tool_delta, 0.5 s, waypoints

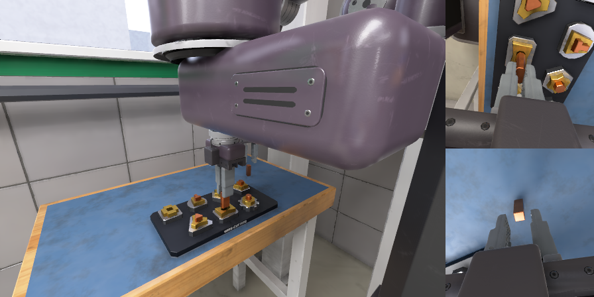R 97 268 723, 0 100 0, 96 0 29, 30. L 3 243 446, 0 100 0, -58 0 82, 11. Base. Camera 1134, 0 29 96, 100 1 0

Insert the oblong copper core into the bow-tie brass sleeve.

R500500504 L499501503501500500489 B500500500
